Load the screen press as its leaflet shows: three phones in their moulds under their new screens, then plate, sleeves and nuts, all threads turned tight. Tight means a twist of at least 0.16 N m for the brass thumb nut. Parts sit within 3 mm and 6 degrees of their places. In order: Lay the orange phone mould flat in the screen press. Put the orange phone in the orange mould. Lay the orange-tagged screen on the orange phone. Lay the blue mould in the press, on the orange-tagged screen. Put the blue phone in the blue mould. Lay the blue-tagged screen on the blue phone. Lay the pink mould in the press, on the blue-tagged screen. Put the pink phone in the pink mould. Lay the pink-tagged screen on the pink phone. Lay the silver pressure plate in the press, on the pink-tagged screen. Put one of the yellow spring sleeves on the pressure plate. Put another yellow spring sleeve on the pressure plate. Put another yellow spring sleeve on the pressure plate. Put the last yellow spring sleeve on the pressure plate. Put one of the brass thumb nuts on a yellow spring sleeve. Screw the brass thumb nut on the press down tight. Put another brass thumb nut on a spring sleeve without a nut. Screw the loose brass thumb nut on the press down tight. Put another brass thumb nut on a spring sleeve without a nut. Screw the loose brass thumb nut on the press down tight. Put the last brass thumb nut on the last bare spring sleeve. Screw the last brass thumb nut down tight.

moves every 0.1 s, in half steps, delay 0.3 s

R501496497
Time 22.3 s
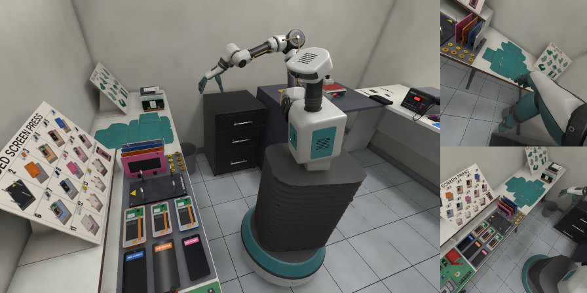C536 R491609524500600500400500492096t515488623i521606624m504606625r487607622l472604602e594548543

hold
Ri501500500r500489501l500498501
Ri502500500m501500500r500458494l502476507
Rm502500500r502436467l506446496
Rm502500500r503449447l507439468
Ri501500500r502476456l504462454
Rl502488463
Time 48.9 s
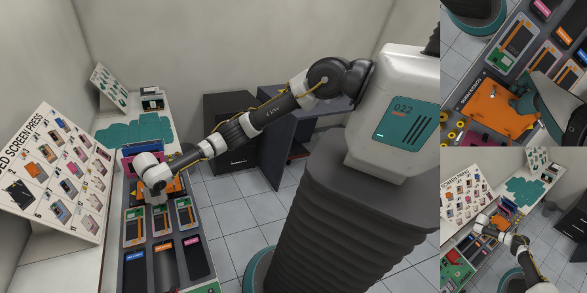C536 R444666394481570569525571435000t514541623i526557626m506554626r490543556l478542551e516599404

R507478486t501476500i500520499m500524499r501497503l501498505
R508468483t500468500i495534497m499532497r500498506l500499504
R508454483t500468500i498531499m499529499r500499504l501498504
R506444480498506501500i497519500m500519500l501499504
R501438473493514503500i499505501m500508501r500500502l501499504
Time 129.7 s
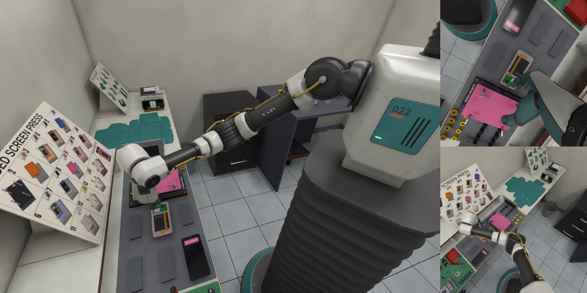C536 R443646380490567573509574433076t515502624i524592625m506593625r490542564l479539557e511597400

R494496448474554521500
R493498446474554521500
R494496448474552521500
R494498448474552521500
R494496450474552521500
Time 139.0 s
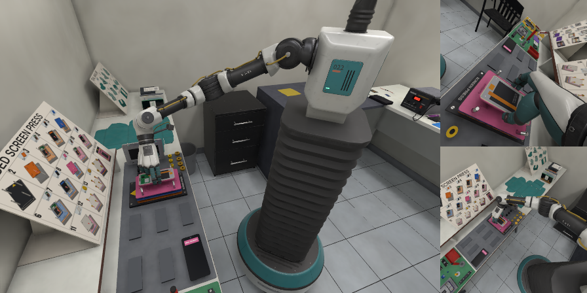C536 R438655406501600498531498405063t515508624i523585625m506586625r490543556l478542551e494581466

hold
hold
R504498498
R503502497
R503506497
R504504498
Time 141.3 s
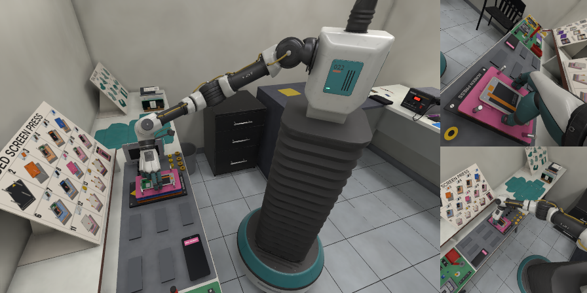C536 R438660405500600498531498405073t514502625i524590625m506590625r490543556l478542551e495585461

R525438464500522500500t500501500r500499505l501497506
R545456440500536500500r500500503l500498503
R557480423500546500500r500500502l500500502
R563496413497552499500r500500502l500500502
R562498410497554499500r500500502
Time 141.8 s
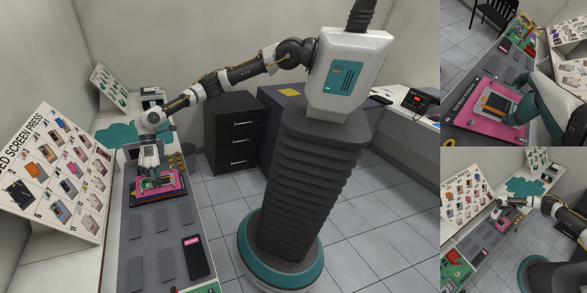C536 R441650401500600499521499402073t515502625i524591625m506590625r490541561l478540556e494580469

R561498408497554499500r500500502
R559496409498554501500r500500502l501500501
R559498409501556502500r500500502
R561502408501558502500r500500502
R562506405500560500500l500499501
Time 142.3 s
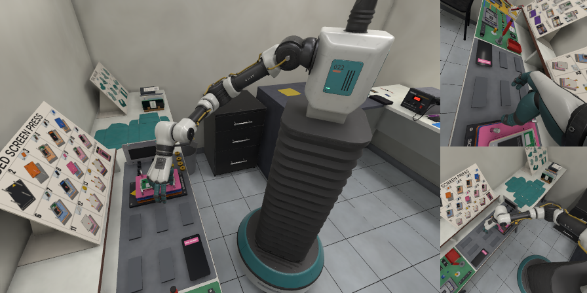C536 R455649379500600498477498403073t515502625i524591625m506590625r490540564l478540558e502591472

R562514405500560500500
R561520408501560502500
R560524411503558501500
R559524413503556501500
R554522422503552501500
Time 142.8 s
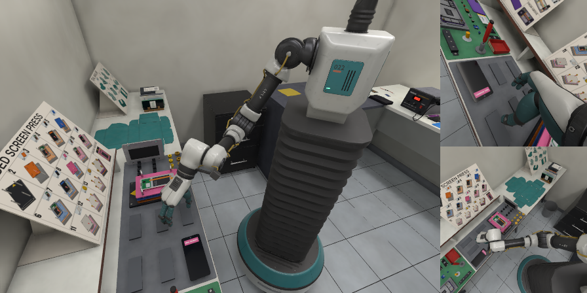C536 R470651356499600498433498425073t515502625i524591625m506590625r490540566l479539560e527615445

R545518435501544502500
R532512454501532502500
R521506473500518500500
R511500490500508500500
hold
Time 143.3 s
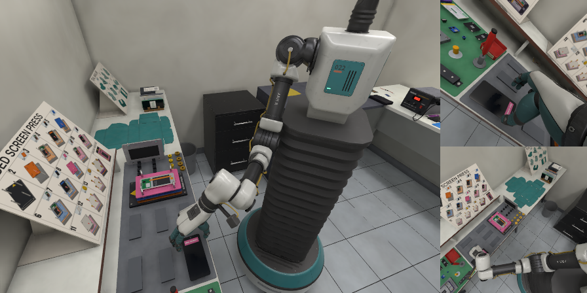C536 R482657336498600499408498461073t515502625i524591625m506590625r490540566l478539560e548615416

hold
R501498502
R500500500
R501516502
R501536502
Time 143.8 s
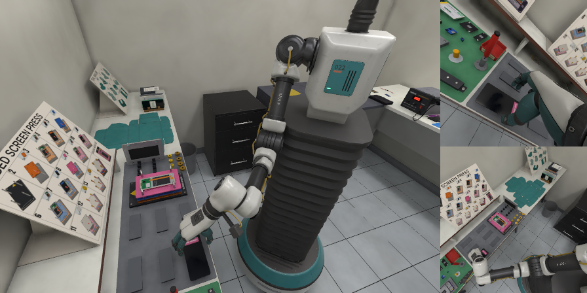C536 R484658334498600500406498466073t515502625i524591625m506590625r490540566l478539560e550614411

R502552504
R501552502499500498500
R503544501
R502532499
R502518499
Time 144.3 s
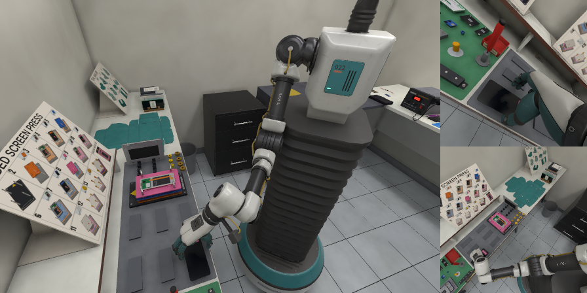C536 R484666334498600500406498466073t515502625i524591625m506590625r490540566l478539560e550614412

hold
R503500503
hold
Rt500501500m500501500
Rt500510500i500489500m500489500
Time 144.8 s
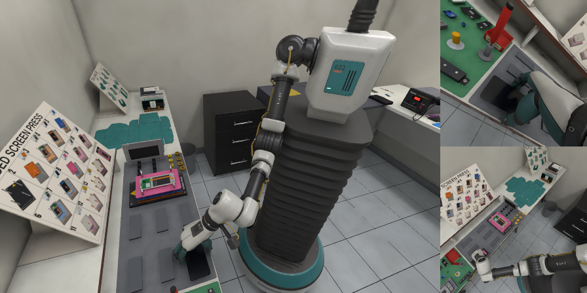C536 R484672334499600499406499466073t515502625i524591625m506590625r490540566l478539560e549613411

Rt500511500i500488500
Rt500511500i500494500
Rt501500500m501500500
Rt501505500i500498500m500498500r500500499
Rt501509500i500495500m500496499r500500497l501500497
R503488501t500511500
R504462500t500512500i499495500m500495499r500500497
R503424501499498503500i499494500r500500497l501501497
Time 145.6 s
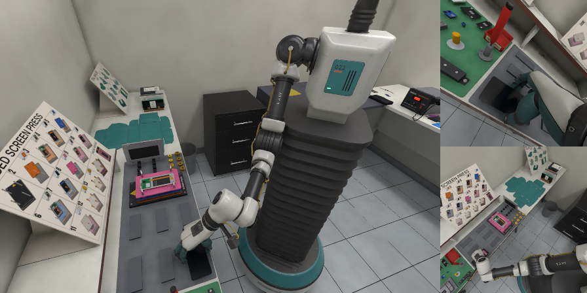C536 R484672334499600499406499466063t515505624i524583625m507583625r490540566l478539560e549613411

R500388504501496502500m500494500r500500497
R488386526500486500500
R466414555500468500500r500500497l500500498
R450456583502452499500
R442478593500444500500
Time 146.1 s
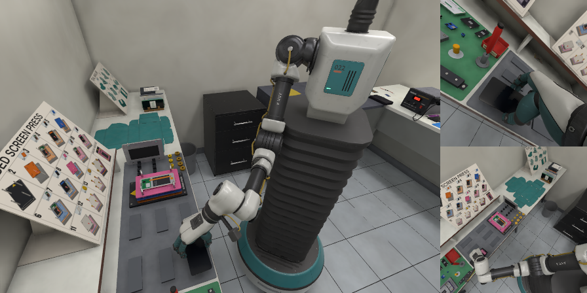C536 R484660334499600499406498465061t515506624i523582626m506582625r490540561l479540555e550614412

R442490593500442500500r500501498l500501498
R444494592500442500500
R444494592500442500500
R444494592499440498500t501512500r499501499l500501499
R444494592499442498500
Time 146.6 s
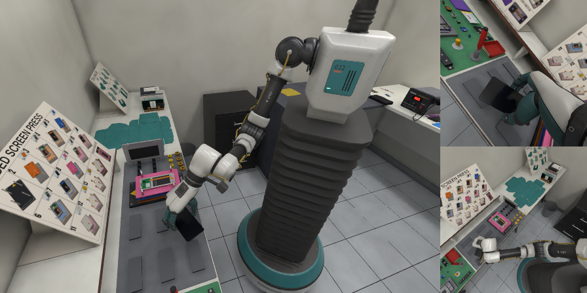C536 R472648353499600499426498432061t515506624i523582626m506582626r490540558l479540553e533617435

R443494590499444498500
R444496588499446498500r500502499
R443496586500448500500
R445496585500448500500
R444494588500446500500
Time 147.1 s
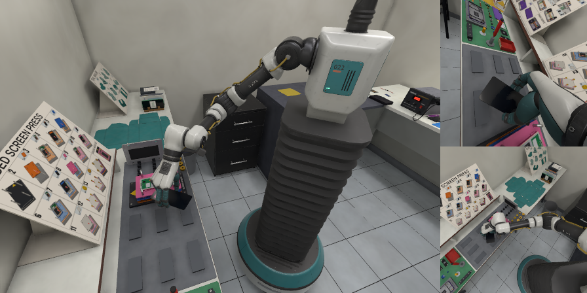C536 R458648376500600499468499405061t515506624i523582626m506582626r490541557l478542551e507598467

R445496585499446498500
R453510575499452498500
R465528558499462498500
R485546534500476500500
R499548512
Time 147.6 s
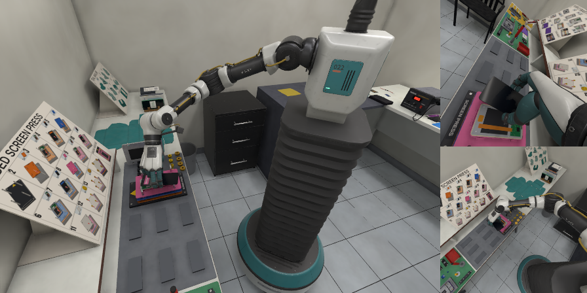C536 R443647397500600499513499401061t515506624i523582626m506582626r490543556l478542551e494577473

R504532500
R504510498
hold
hold
hold
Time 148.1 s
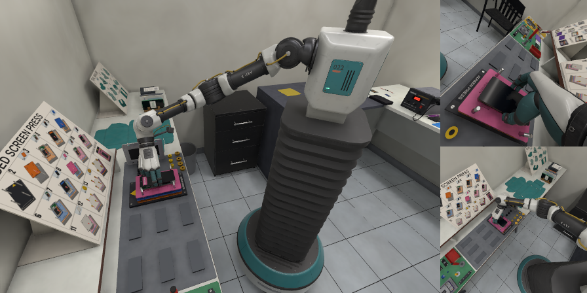C536 R438657405501600499531498405061t515506624i523582626m506582626r490543556l478542551e495584462

R502502499
R503508497500502500500
R503508497
hold
hold
